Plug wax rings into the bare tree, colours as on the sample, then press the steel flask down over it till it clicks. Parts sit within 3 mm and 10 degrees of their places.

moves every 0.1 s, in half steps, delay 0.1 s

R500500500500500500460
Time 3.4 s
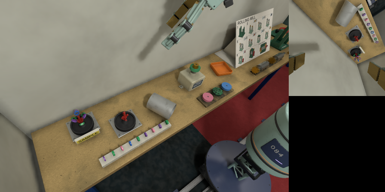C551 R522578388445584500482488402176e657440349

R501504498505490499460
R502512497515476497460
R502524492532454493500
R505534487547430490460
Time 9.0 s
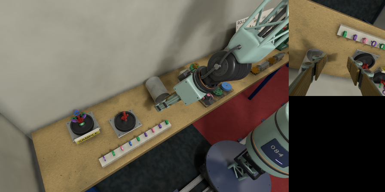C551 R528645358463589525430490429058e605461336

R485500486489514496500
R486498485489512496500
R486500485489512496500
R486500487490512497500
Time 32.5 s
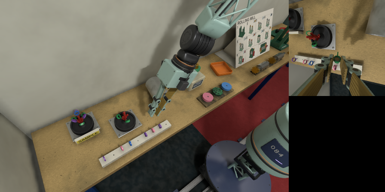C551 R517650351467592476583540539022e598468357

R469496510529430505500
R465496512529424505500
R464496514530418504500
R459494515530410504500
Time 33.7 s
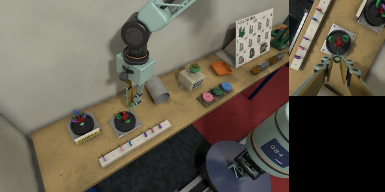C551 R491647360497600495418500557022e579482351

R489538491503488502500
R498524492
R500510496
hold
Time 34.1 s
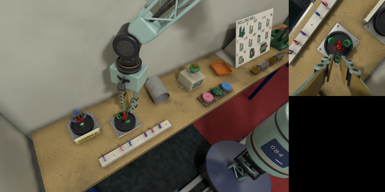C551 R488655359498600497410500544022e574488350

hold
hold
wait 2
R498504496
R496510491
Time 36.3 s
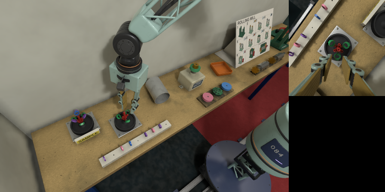C551 R487650357497600497411499545033e575486349

R484452435483520520500
R476464403475526527500
R475484404472526528500
R479496421474522524500
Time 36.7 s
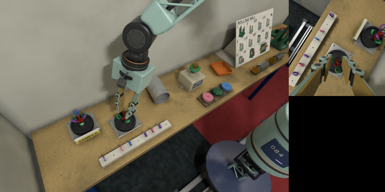C551 R483641342481597486419492558033e583478346

R483504434477518519500
R486506445481516517500
R486510453482514515500
R488512456483510513500
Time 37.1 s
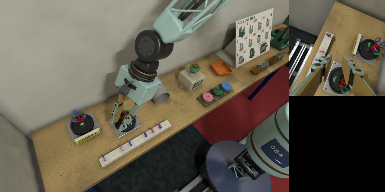C551 R480642330467592478428490568033e586476342

R489514459484510512500
R488514461484510512500
R490514462484508512500
R489514463485508510500
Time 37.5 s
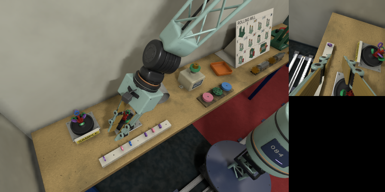C551 R478645322458586472434492575033e584477341

R488516461485508510500
R488516456482510511500
R485524454482510511500
R480536451482508511500
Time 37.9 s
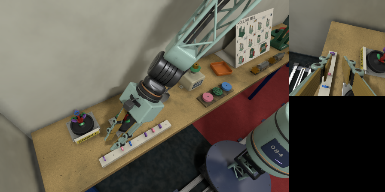C551 R476648312449579466441497580033e581480339

R473548454487506511500
R472552468492504507500
R475546479
R479540485
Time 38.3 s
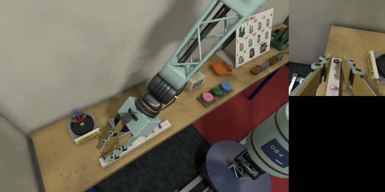C551 R470657304444574462444500583033e572489336

R485532489
R494516494
R498504499
hold
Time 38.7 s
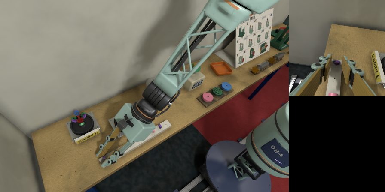C551 R468663302444573462444500583033e567495334

hold
R500500500500500500489
hold
hold
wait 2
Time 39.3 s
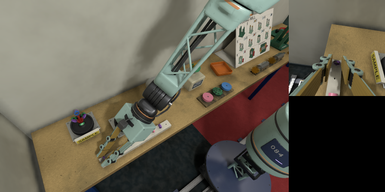C551 R468663302444573462444500583023e567494334

hold
R500496500
R500486500
R500474500
R500464500
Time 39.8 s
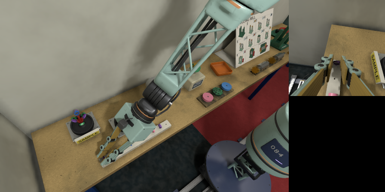C551 R468662302444573462444500583022e568494334

R500460504499504497500
R502456513497508494500
R503460523495514485500
R503474534493520480500
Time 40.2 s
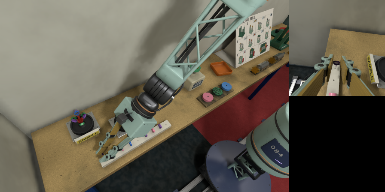C551 R468654303444574463446502584022e573488335

R504486537494524478500
R504494537494524478500
R503490534495522481500
R502490536495522481500
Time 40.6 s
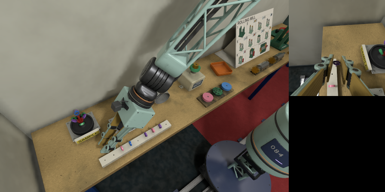C551 R469650311450580467461513591022e577484337

R506492534497522482500
R504494533496524484500
R504494533497524485500
R504494533498524483500
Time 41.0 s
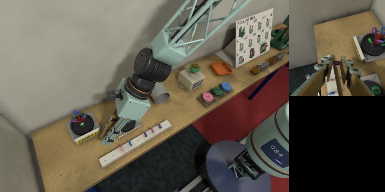C551 R470648318455585472478520595022e579482339

R504492533498524483500
R506492534497524482500
R507492536498526483500
R505492540499528481500
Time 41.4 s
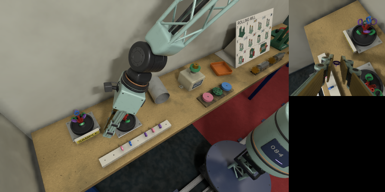C551 R470646325461589477497524597022e580481340

R506492541499530481500
R506492545499534481500
R510490547502536480500
R508488551503538479500
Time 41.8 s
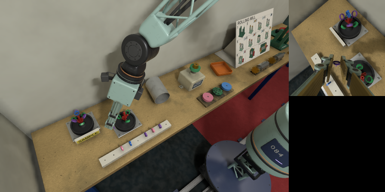C551 R471644332468593482518525595022e580481342

R507488555504544477500
R508488558504548477500
R510486562508550479500
R512486567510552478500
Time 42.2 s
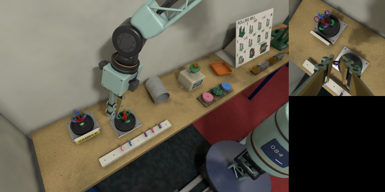C551 R473641345480598492552518584022e579481344

R513496561509552480500
R514520547510546483500
R514538527510532487500
R511542504506516494500
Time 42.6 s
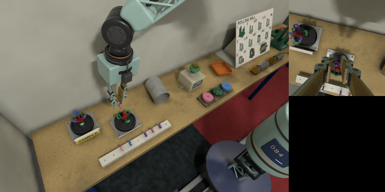C551 R476641357492600502579505561022e576485346

R508534493
hold
hold
R501500498
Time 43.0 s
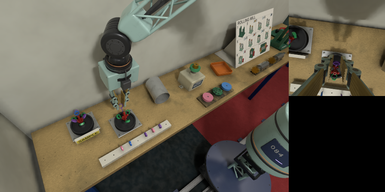C551 R478647358495600505583502555022e573488345

hold
hold
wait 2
R499500497
R501506494
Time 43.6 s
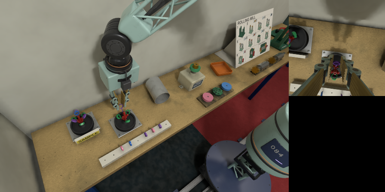C551 R478647357495600505583502555022e573488345

R505512491
R508514491
R508512491
R504508493
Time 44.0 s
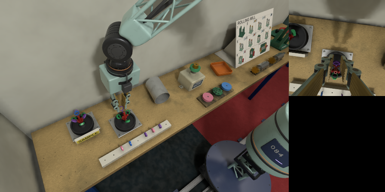C551 R478649356495600505583502555022e573489344

hold
hold
hold
R500500500500500500511
hold
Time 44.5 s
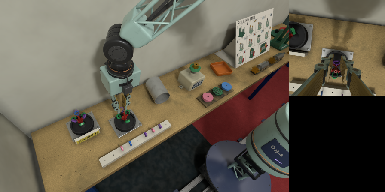C551 R479650355495600505583502555022e572489344

hold
hold
R500496500
R499486502
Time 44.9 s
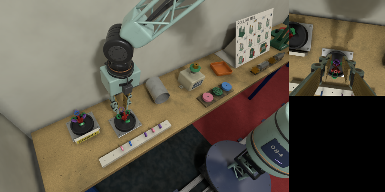C551 R479650355495600505583502555033e572489344

R498474503
R497466505
R502462504499504502500
R512462503495514504500
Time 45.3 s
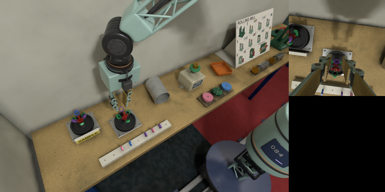C551 R478645356494600505583502555033e574487344

R534474497488530509500
R560494489479550516500
R577510483475562520500
R576512481471562518500
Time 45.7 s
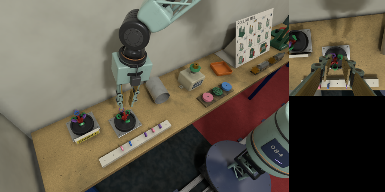C551 R487641354486599498594514530033e583478346

R569512485471556513500
R557510489474546508500
R548508489478536506500
R540506491479532504500
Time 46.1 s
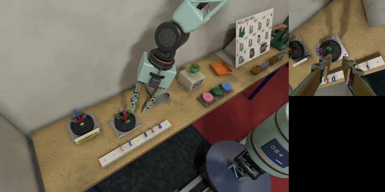C551 R501643351473595488596526490033e594470350

R539506493480528502500
R537506492480526502500
R535508492480526502500
R535508492480526502500
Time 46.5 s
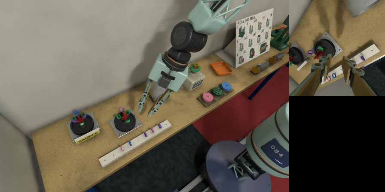C551 R509645350466592482590526467033e598467352

R536508491480526502500
R537508492477528503500
R542508492476530502500
R547510490471534502500
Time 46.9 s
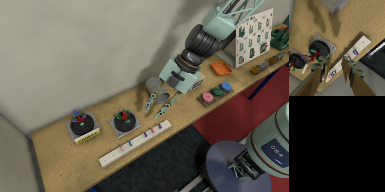C551 R516646348460588476581522446033e601466356

R553512489467536501500
R551524488465538500500
R543540481463536499500
R522552478473526498500
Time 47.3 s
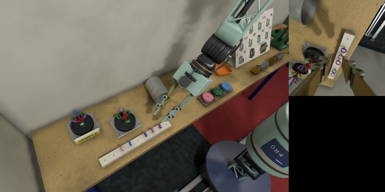C551 R526649346452582470565511425033e601467361

R498554483485512498500
R486546485
R484540488
R489526491
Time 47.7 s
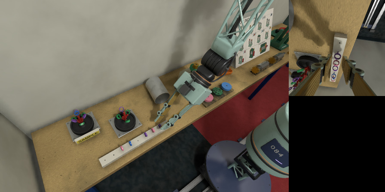C551 R527660342448578465556500417033e589476366

hold
hold
hold
R500500500500500500489
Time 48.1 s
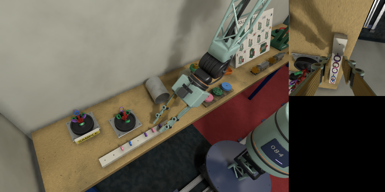C551 R526662341449578465556500417033e586479366

hold
hold
hold
hold
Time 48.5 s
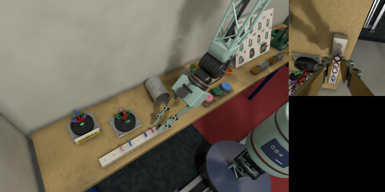C551 R526662341449578465556500417022e586479366

R500492500
R500482500
R500470500
R500464500
R495458501508490502500
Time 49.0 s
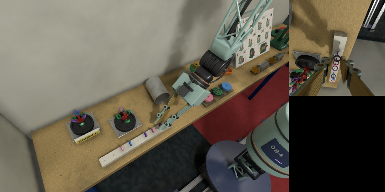C551 R526659341449578465556500417022e589476365

R487454502520474505500
R476460502540450507500
R467472504555426509500
R465482505555422509500
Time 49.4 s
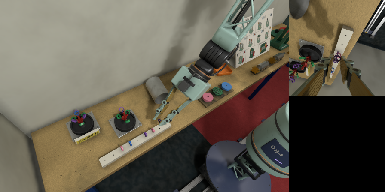C551 R523650342452581467570513430022e597469360

R468488507545432506500
R475488504536444505500
R478490506532450505500
R481490505529452503500
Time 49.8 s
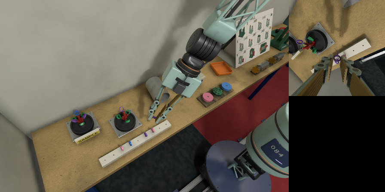C551 R517647343463589475592533481022e600466353

R481490505525454501500
R481492505523456500500
R483494506523454500500
R483492506523452500500
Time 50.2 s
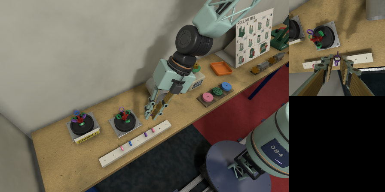C551 R512645344470593480592534519022e599466350

R480492507523450497500
R477490508525442496500
R473488510526428495500
R468484511529416494500
